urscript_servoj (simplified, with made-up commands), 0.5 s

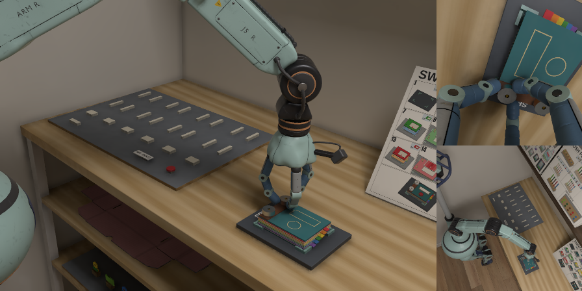R joints 41 48 79 7 48 143, 431 -398 52, 0 0 -100, -99 15 0, 22, tips 0 -21 146, 14 5 145, -15 15 146. Torso joints 272. Base. Camera -264 -878 580, 64 62 -44, 70 -71 2
servoj([0.7176, 0.8316, 1.3727, 0.1233, 0.8309, 2.4949])
rq_move(215)
set_thumb([0.000, -0.021, 0.146])
set_index([0.014, 0.005, 0.145])
set_middle([-0.015, 0.015, 0.146])
set_torso([0.272])
set_base([0.000, 0.000, 0.0000])

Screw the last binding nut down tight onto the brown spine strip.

servoj([0.7147, 0.8250, 1.3760, 0.1201, 0.8408, 1.8608])
rq_move(217)
set_thumb([0.000, -0.020, 0.146])
set_middle([-0.016, 0.014, 0.146])
set_base([0.000, 0.000, -0.0001])
